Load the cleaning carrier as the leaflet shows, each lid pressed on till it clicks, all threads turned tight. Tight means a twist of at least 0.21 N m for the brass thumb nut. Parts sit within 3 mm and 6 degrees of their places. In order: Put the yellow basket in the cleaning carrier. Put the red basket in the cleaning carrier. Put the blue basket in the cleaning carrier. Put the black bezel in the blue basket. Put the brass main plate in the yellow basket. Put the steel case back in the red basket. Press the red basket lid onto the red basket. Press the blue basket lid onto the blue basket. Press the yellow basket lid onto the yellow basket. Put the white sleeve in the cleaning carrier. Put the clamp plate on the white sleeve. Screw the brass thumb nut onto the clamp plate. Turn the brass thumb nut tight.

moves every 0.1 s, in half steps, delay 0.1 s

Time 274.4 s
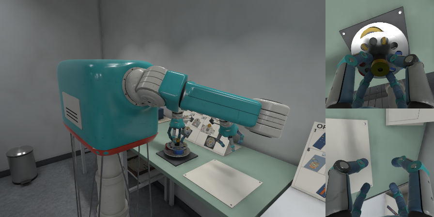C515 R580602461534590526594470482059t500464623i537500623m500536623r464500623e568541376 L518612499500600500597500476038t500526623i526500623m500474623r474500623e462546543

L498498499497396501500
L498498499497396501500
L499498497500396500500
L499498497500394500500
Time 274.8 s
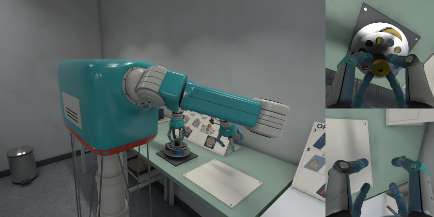C515 R580602461534590526594470482059t500464623i537500623m500536623r464500623e568541376 L518612499500600500585500553038t500526623i526500623m500474623r474500623e461550542

L498498499499394502500e491528492
L500496500499396502500
L500498500500396500500
L498498499500396500500t500497500i497500500m500503500r502500500
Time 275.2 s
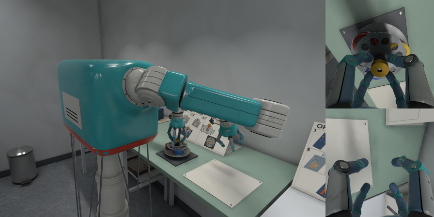C515 R580602461534590526594470482059t500464623i537500623m500536623r464500623e568541376 L518612499500600500521500598038t500526623i526500623m500474623r474500623e459556540

L497498498500396500500t500495500i495500500m500505500r505500500
L498496499498398499500t500495500i495500500m500505500
L500496500498430499500t500495500i495500500m500505500r505500500
Lt500495500i494500500m500501500r505500500
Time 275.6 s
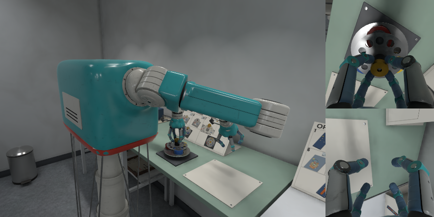C515 R580602461534590526594470482059t500464623i537500623m500536623r464500623e568541376 L518612499501600500454500589030t500521623i522500623m500478624r478500623e457561538

L500498500500496500500t500495500i499500500r505500500
Lt500497498i495500497m500506497r504500498
L499498497500504500500t500490494i484500492m500517492r514500493
L499498497500536500500t500484491i475500486m500526487r522500487
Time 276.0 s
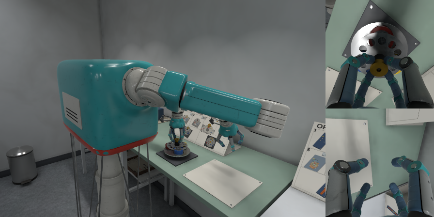C515 R580602461534590526594470482059t500464623i537500623m500536623r464500623e568541376 L518612499500600500452500588028t500519624i521500623m500478623r480500623e457561538

L499498497500580500500t500483491i475500486m500525486r523500487
L498496499503602499500t500488494i481500491m500519491r517500491
L498496499503606499500i482500491r517500492
L498498499501606498500
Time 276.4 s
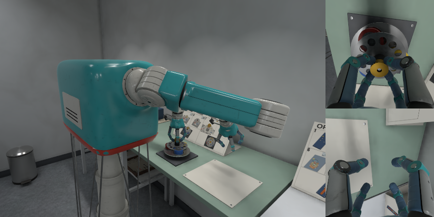C515 R580602461534590526594470482059t500464623i537500623m500536623r464500623e568541376 L518612499500600500510500599026t500519623i520500623m500480623r481500622e459557540

L498498499500606500500
L497498498502606501500
L497498498501608498500t500487494i481500491m500520491r519500491e504484505
L496498500501608498500
